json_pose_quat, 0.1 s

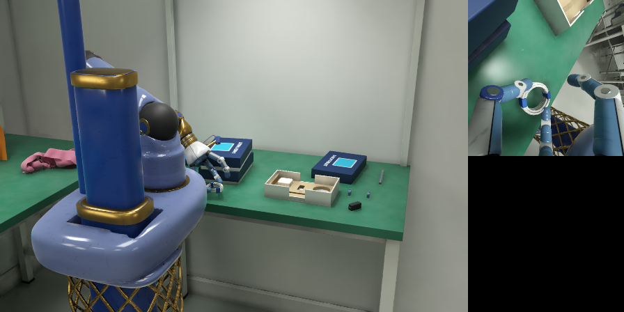R 328 -59 850, -12 -67 -73, -92 -19 33, 65, tips 0 -34 146, 41 23 146, -35 20 147. Base. Camera -1086 -644 1463, 89 33 -32, 35 -94 -1
{"arm": {"position": [0.328, -0.059, 0.850], "rotation": [0.330, 0.756, -0.543, 0.156], "gripper": 0.065, "thumb": [0.000, -0.034, 0.146], "index": [0.041, 0.023, 0.146], "middle": [-0.035, 0.020, 0.147]}, "base": [0.000, 0.000, 0.000]}

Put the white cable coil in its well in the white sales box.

{"arm": {"position": [0.328, -0.060, 0.860], "rotation": [0.331, 0.755, -0.544, 0.156], "gripper": 0.049, "thumb": [0.000, -0.020, 0.143], "middle": [-0.022, 0.004, 0.142]}}
